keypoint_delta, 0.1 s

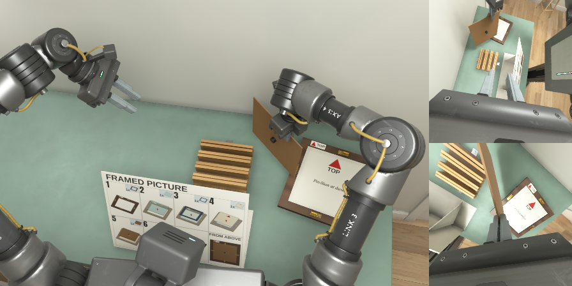R 103 1024 546, -3 100 0, 81 2 59, 2. L -271 790 529, 56 82 -11, -19 0 -98, 26. Camera 1295, -9 88 46, 100 10 0

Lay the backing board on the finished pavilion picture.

R534507483485497505480499495 L500500500
